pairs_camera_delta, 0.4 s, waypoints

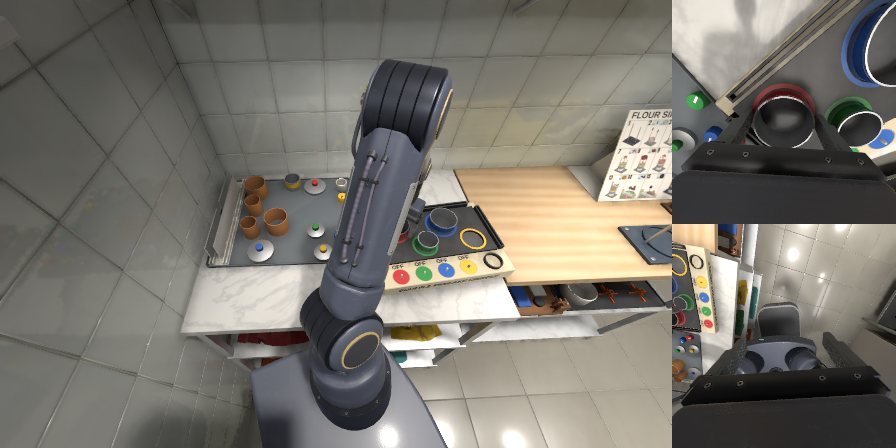R 398 156 199, 0 62 79, 38 73 -57, 110. L 177 5 804, 0 62 79, 83 44 -34, 89. Base. Head 68 52. Camera 717, 0 -61 -79

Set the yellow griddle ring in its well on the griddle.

R: position x=+0 y=+0 z=+0 rotation rx=+0.1 ry=+0.0 rz=+0.0 | L: position x=-3 y=-27 z=-32 rotation rx=-0.1 ry=+0.0 rz=+0.0 grip=-20 | base forward=+0 left=+0 turn_left=+0.0 | head pan=-0.1 tilt=+0.0
